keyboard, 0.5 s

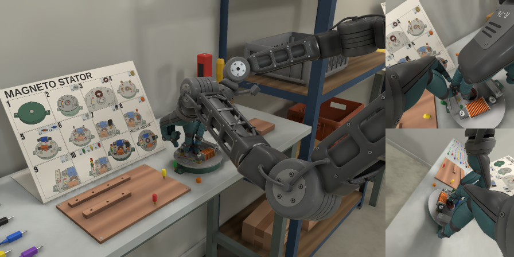R 51 480 964, -1 100 0, -79 -1 -61, 86, tips 15 -4 125, 24 97 125, 7 97 125, -10 40 66. L -31 472 934, 9 99 10, 74 0 -68, 12, tips 15 -27 124, 15 -65 125, 6 -44 75, -10 -40 66. Base. Camera 529, 0 41 91, 100 -1 0

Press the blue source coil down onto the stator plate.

R> d2 f14 L> f10
